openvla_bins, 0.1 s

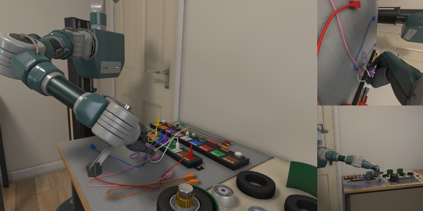R -30 132 592, 63 52 58, -57 -19 80, 7, tips 15 31 124, 15 62 125, 6 44 75, -10 40 66, -22 39 60. Base. Camera 293, 3 -98 -21

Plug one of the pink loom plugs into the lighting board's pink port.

131 130 130 128 123 127 18 128 128 128 128 128 128 128 128 128 128 128 128 128 128 128 128 128 128
